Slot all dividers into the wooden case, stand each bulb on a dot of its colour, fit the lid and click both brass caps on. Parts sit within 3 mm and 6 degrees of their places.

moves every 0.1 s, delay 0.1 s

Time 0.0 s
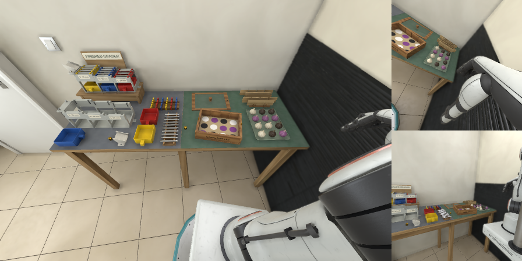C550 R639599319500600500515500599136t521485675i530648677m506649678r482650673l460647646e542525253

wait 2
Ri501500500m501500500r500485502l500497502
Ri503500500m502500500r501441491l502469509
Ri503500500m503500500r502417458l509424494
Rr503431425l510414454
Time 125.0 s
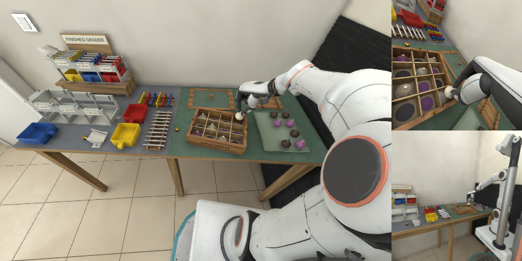C550 R555623382495600507449491585000t522552676i524578678m509565589r486561579l469559572e545532259

hold
hold
hold
R501500499
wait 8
R500504500t502511497
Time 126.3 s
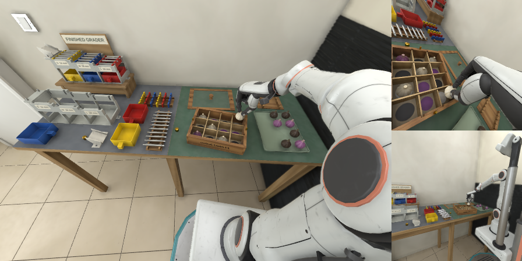C550 R555624382495600507449491585000t522552676i524578678m509565589r486561579l469559572e545532259

R500510500
R499520500
R499526500
R500527500
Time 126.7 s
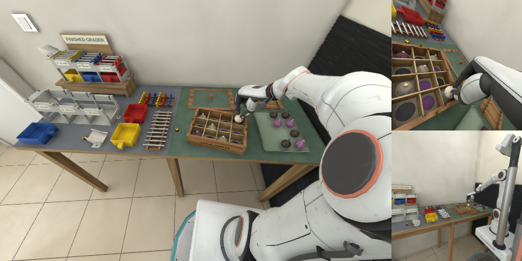C550 R555632382495600507449492585000t522552676i524579678m509565589r486561579l469559572e546532262

R501522500
R500515499
R500510499t502508497i501492497
R500505499t500503499i500497499
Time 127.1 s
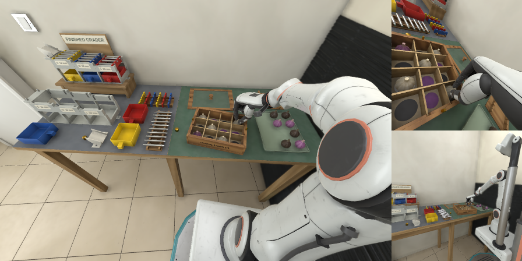C550 R554639382495600507449491585000t522552676i523579678m509565589r486561579l469559572e547533265

Rt500499500i500501500
Rt500499500i500501500
Rt500498500i500502500
Rt500497500i500502500
hold
Rt500499500
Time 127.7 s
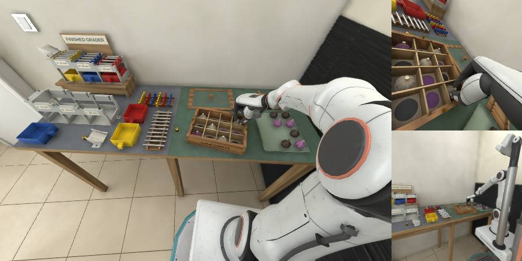C550 R555640382495600507449491585003t522549676i523582678m509564589r486561579l469559572e547533265

hold
Ri499502500m500497504r500498505l501498505
Rm500499505
Ri499502500m500498510r500498510l501498508
Rm500501507r500498507l501499506
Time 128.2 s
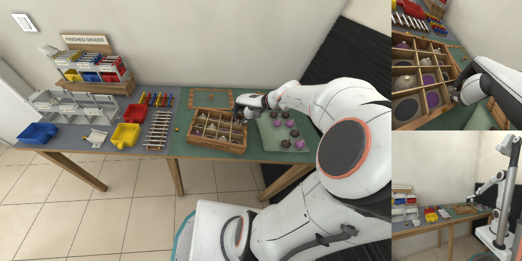C550 R555640382495600507449491585004t522548676i523584678m509563594r486559584l469557576e547533265

R500498500m500500504r500500505l500500504
R500492500i500501500m499500503r500500503l500500502
R501485499m499500503r500500503l500500502
R503477499m500500503
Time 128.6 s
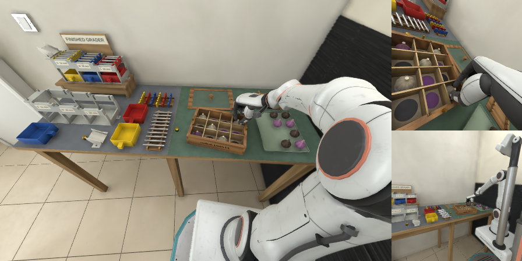C550 R555638382495600507449491585004t522548676i523585678m509562601r486558591l469556582e546533264

R506472500m500500503r500499502l501499502
R518479501m500500503
R533490501
R549498502
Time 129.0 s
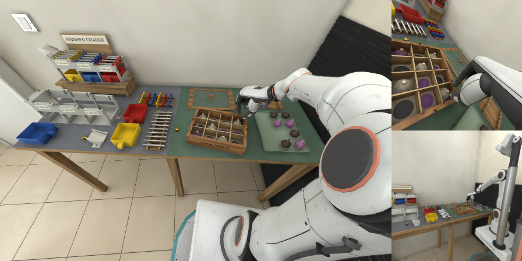C550 R560629382496600508449491585004t522548676i523585678m509562604r486557594l470555584e547533263

R560499504
R566501504
R568501503
R566500503
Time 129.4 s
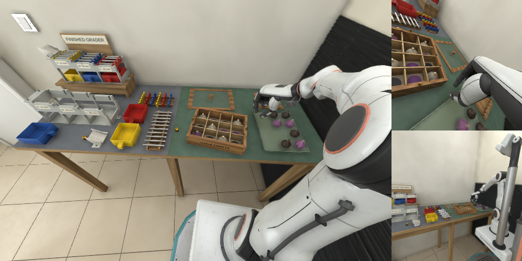C550 R586628384495600508448491585004t522548676i523585678m509562605r486557594l470555584e558536274

R563500503
R552502503
R539504502
R523508501
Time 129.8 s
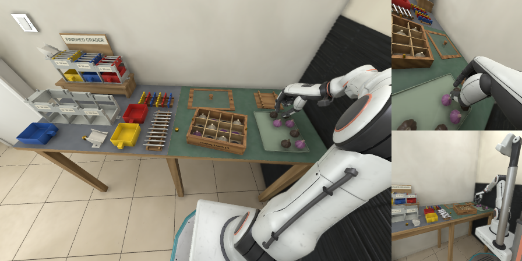C550 R611629386494600508448491585004t522548676i523585678m509562605r486557594l470555584e570542283

R509511500
R501507500
R499501499
hold
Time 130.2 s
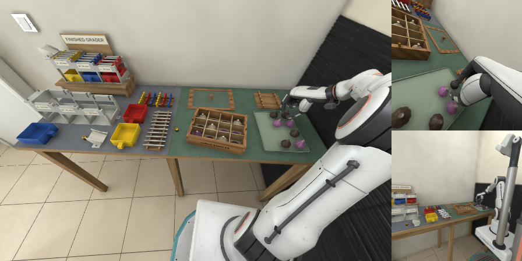C550 R616633386495600508448491585004t522548676i523585678m509562605r486557594l470555584e572543284

hold
hold
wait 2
R499499499
R498499499
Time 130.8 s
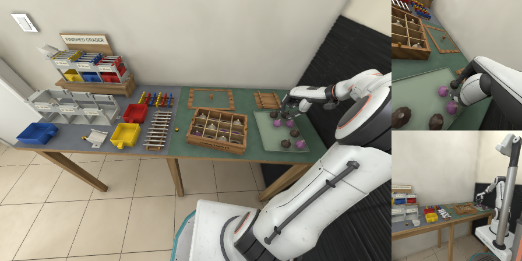C550 R616633386495600508449491585004t522548676i523585678m509562605r486557594l470555584e572542284

hold
hold
hold
R497502498
R494506498
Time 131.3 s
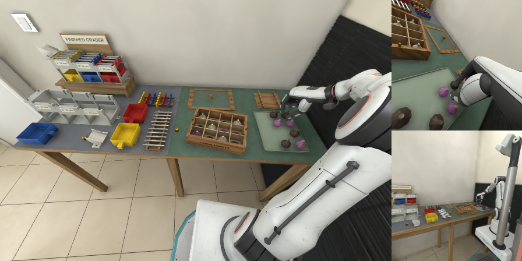C550 R615633386495600508449491585004t522548676i523585678m509562605r486557594l470555584e571542284

R490511498
R489514498
R492513498
R497510499t500501500i500498500
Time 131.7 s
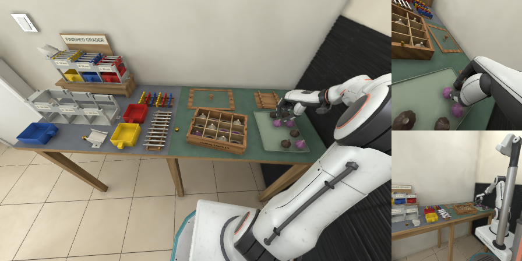C550 R611639386495600508449491585004t522548676i523585678m509562605r486557594l470555584e570542283

R499507499t500503500i500496500
R500505499i500496500
Rt499503500i500495500
Rt499503500i500495500
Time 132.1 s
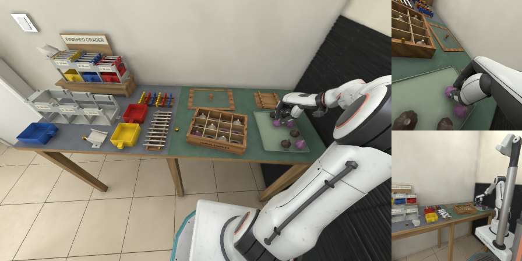C550 R611641386495600508449491585000t522551676i523582678m509562605r486557594l470555584e571542284

Rt500501500i500497499
Rt501506498i501494497m500499497r500501497l500500498
Rt502511496i502490496m500500495r500500496l501500496
Ri502490496r500500496l501501496
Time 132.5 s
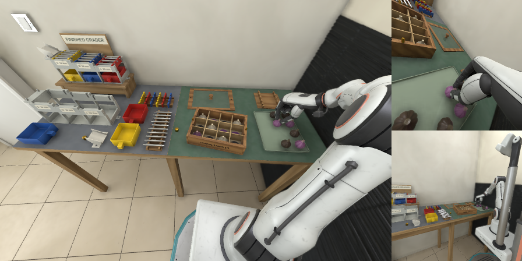C550 R611641386495600508449491585000t522552676i523580678m509562602r486557591l470555582e571542284

R499498499t501511497i502490497m500500495r500500496l501501496
R499493499m500500496r500500496l501501496
R499485499m500500496r500501496
R498472499t501511497i501489497m500500496r499501496l500501497
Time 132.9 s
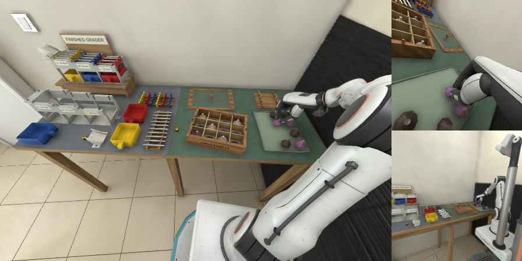C550 R611638385495600508449491585000t522552676i524579678m509563597r486557586l470557577e570542283

R494461499m500500496r499501496l500501497
R483458500t501512496i501489496m500500496r499501496l500501497
R469464501t501508498i501493498m500500496r500501497l500501497
R453477502t501510497i501492497m500501496r500502498l500501498
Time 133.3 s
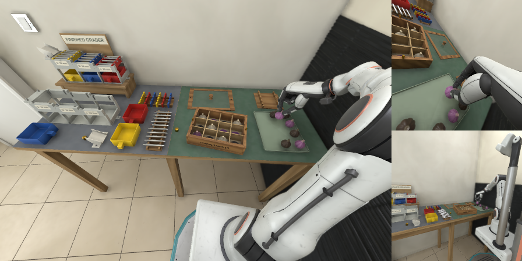C550 R604622386496600508449491585000t522552676i523579678m509563592r486558581l469558574e563538278

R442490503t501511497i501491497r500502498
R434497503t501512496i502489496l500501499
R434498502r499502499
R433499503t501513496i502489496
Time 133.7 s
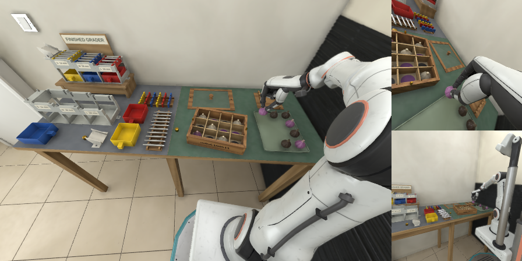C550 R577620387496600507449492585000t522552676i523579678m509564590r486560580l469560572e552534270

R433499503
R434499503
R434499503
R436499503
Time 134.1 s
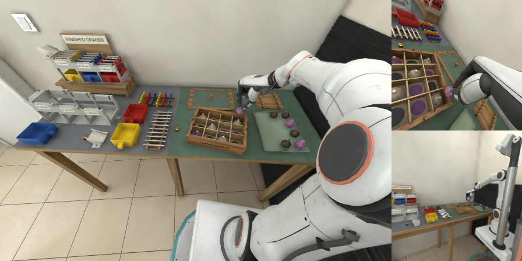C550 R548620388496600507449492585000t522558675i524574676m509564589r485561580l469560572e545532262

R440499502t501506498i501493498
R449500502t499496502i499504502m500498516r501496514l502496513
R461502501t499499502i499501502
R477506501t500501501i500499501
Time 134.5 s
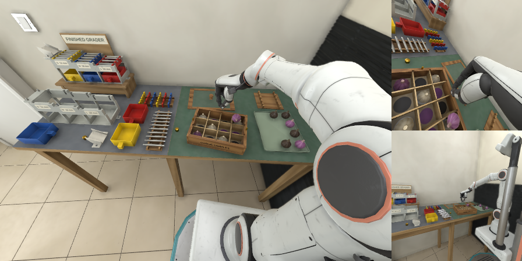C550 R527620389496600507449492585000t521555676i523577678m509561602r486557591l470556582e543532260

R490509500t500504500i500496500
R498507500t500504499i501495499l500500499
Rt501508498i502491497m500500496r499500497l500500497
Rt500504499i501495499r500500496l500500496
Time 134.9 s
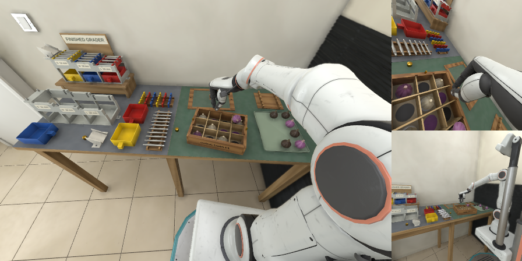C550 R523623389496600507449492585000t521557677i524574678m509562604r486557593l470556584e543532260

Rt500504499m500500496r500500497
R502499498501498499500t500503499i500497499
R505499497502496499500t500498500i499506501m500500502r500500501l501500501
R510499494504492498500t500492499i498513501m500500504r500500503l500500503
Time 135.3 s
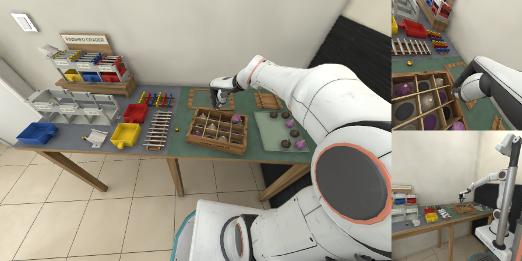C550 R524623389496600509446491584000t521557677i523576679m509562601r486557590l470556581e543532260

R516500491506486496500t500491500i499510500m500500505
R522500488507481494500t500493500i499507500r500500503l500500502
R526500487508478493500i500501499
R528500486509477492500
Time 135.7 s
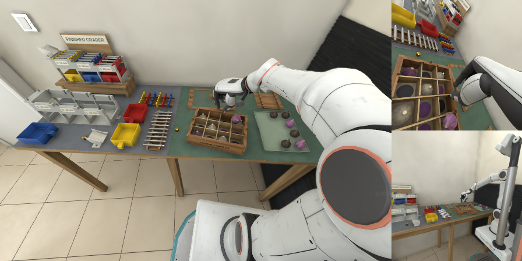C550 R533623385501598520425488565004t521548676i522586679m509562606r486557594l470556584e544532258

R529501485510476492500
R529501485509476492500
R530501485508476492500
R527501487507478493500
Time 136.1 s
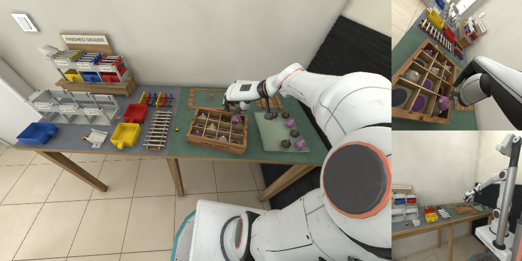C550 R546623380503593536406490533004t521548676i522585678m509562606r486557594l470556584e544532258

R522501490506482494500
R515504493503488496500
R509508496501493497500
R504507498
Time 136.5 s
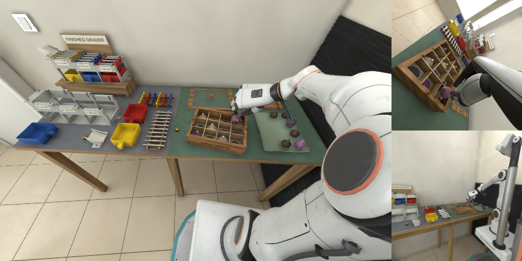C550 R553625378500590544401494513004t521548676i522585678m509562606r486557594l470556584e546532261

hold
R501500499499500500500
hold
hold
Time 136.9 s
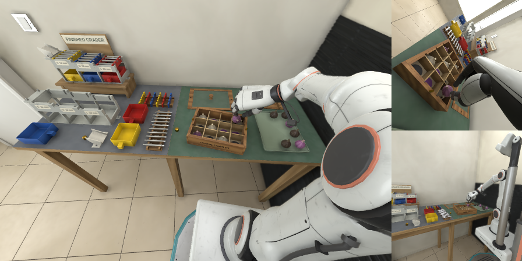C550 R553625377500590543401495512004t521548676i522585678m509562606r486557594l470556584e546532262

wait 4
R501500499
hold
hold
hold
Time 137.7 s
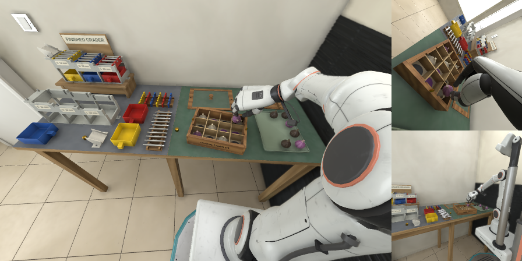C550 R553626377500590543401495512004t521548676i522585678m509562606r486557594l470556584e546532262

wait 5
R498503497
R496507494500499501500
R495510492
R496511494500499502500
R497511497
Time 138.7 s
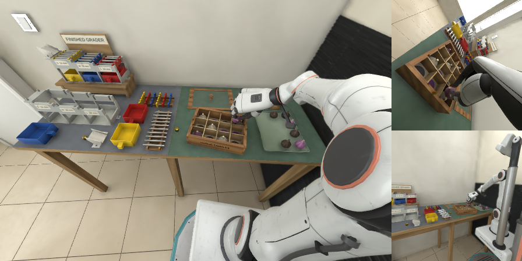C550 R551629375499590543401494511004t521548676i522585678m509562606r486557594l470556584e546532262

R499509501t500503500i500497500
R500506502t500505500i500495500
R500504502i500495500
Rt500499500i501494500
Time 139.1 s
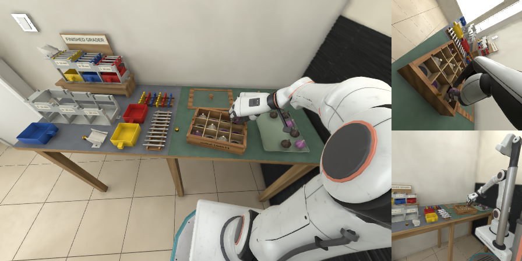C550 R551633375498590543401493511000t521551677i522582679m509562606r486557594l470556584e547533264

Rt500502499i500497499m500500499
Rt501508497i501493497m500500497r500500497l500500498
Rt502514496i502491496m500499495r500500496l501500496
Rt501513496i502489496r500500496l501501496
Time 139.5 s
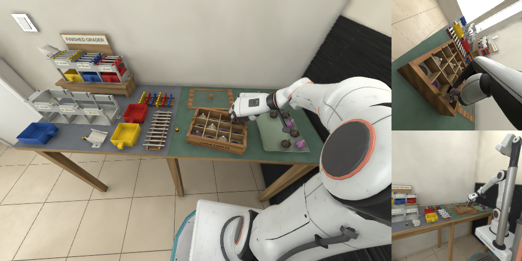C550 R551633376498590543401493511000t522551676i523579678m509562604r486557592l470556583e547533264

Rm500500495r500500496l501501496
Rm500500495r500500496l501501496
R500496499r499500496
R500491499m500500496r499501496l500501497
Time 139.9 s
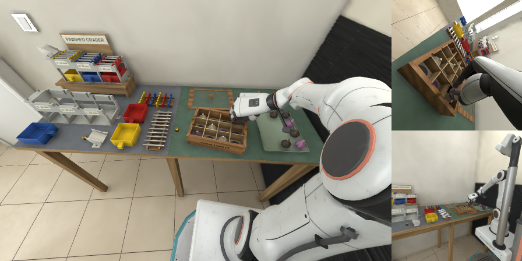C550 R551633376498590543401492511000t522552676i523579678m509561598r487557587l471557578e547533263

R500484500m500500496r500501496l500501497
R500479500
R500477499499502501500m500500496r500501497l500501497
R499479499497505503500
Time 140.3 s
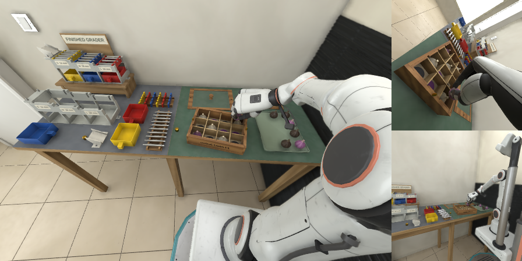C550 R551626376498590543401492511000t522552676i523579678m509562593r486558583l470558574e546532260

R497486499494509506500m500501497r499502498
R494494500490513509500
R493500500489515511500m500502498r499502499l500501499
R494501499489515511500
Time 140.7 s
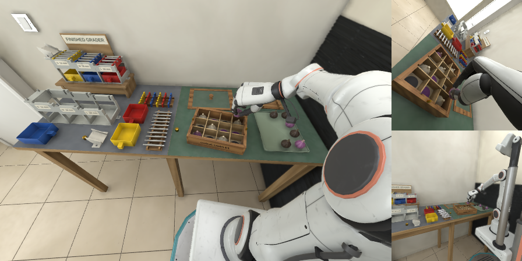C550 R549621375494594532405485528000t522552676i523579678m509563590r486559580l469559573e546532260

R494500498489516511500
R494500498489516511500
R494500499489516511500
R495501499488516510500
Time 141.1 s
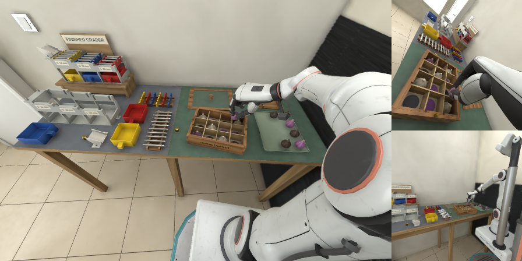C550 R545622374484597518418477552000t522552676i523579678m509564589r485560580l469560572e546532261

R494501498488516510500
R494501498489516511500
R494501498489517511500
R495502498489516510500
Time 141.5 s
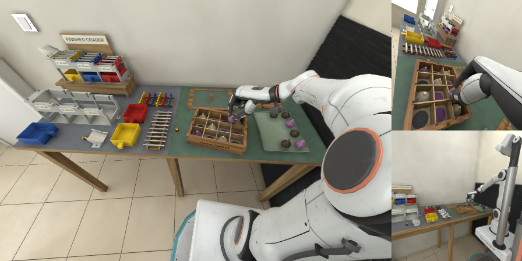C550 R542623373471595505438477575000t521552676i523579678m509564589r485560580l469560572e546532260

R494501497489516510500
R495501497489516511500
R495501498489516510500
R495503498489515510500
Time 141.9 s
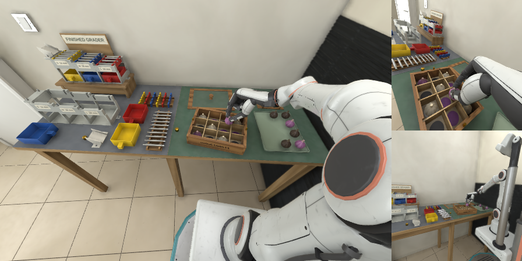C550 R539623372456590497461484591000t521552676i523579678m509564589r485560580l469560572e545532259

R495502497491513508500
R497501498494509506500
R498499498497505503500
hold
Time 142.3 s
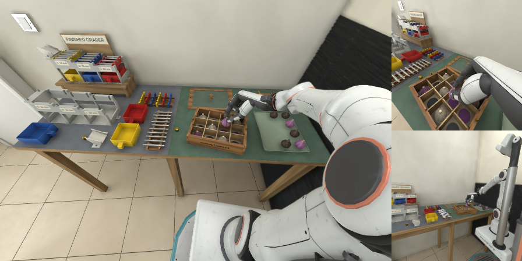C550 R536624371445584495479492597000t521552676i523579678m509564589r485560580l469560572e544532257

hold
Rt502511497r500501499
hold
hold
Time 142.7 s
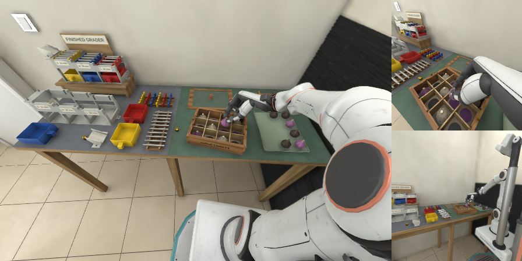C550 R536624371445584495479493598000t522552676i523579678m509564589r486561580l469560572e544532257

R502505500499500502500
R502511500498500504500
R502520500498500504500
R501526500498500503500
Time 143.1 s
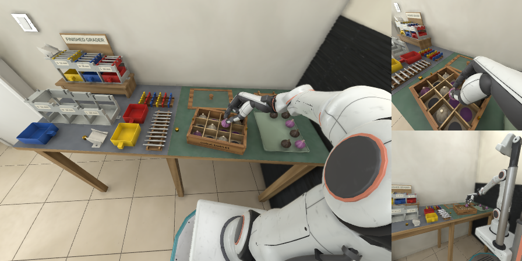C550 R537627371443582493480494598000t522552676i523579678m509564589r486561579l469560572e546532262

R501527500
R501524500
R500517499
R500511499t501509497i501492497
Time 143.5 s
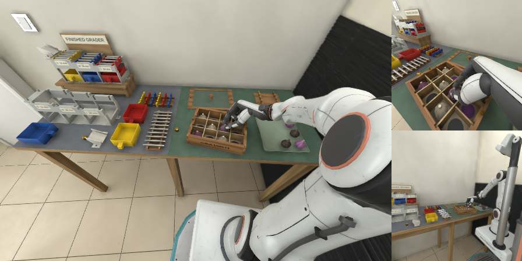C550 R537638371441580492479495598000t522552676i523579678m509564589r486561579l469560572e549533268

R500505499t500503499i500497499
Rt500499500i500501500
Rt500499500i500501500
Rt500498500i500502500
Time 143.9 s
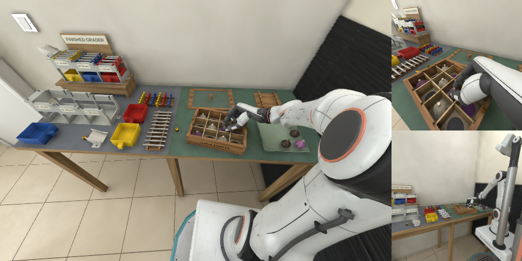C550 R537640371441580492480495598000t522551676i523580678m510564589r486561579l469560572e550533268

Rt500498500i500502500
Rt500498500i500502500
hold
Ri499502500m500500503r500499502l500499502
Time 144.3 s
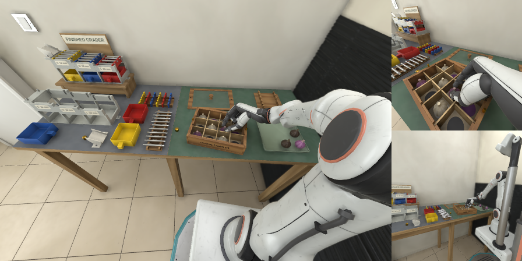C550 R537640371441581492480495598003t521549676i523582678m510564589r486561579l469560572e550533268

Ri499502500m500498510r500497509l501497508
Rm500499507r500499507l500498505
Rr500499505
Ri500502500m499500503r500500503l501500502
